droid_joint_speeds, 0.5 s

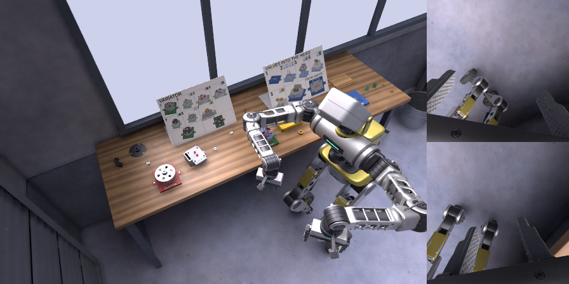R joints 93 21 -81 95 -86 100 37, 429 -44 136, 0 0 -100, 61 -79 0, 52. L joints 131 46 -113 78 -65 104 -114, 470 308 286, 0 0 -100, 61 -80 0, 110. Torso joints 344. Base. Camera 930 499 1371, -27 -58 -77, -85 52 -9

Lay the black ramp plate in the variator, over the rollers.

[0.00, 0.00, 0.00, 0.00, 0.00, 0.00, 0.00, 0.53, 0.00, 0.00, 0.00, 0.00, 0.00, 0.00, 0.00, 0.00, 0.000, 0.219, -0.001, -0.025]
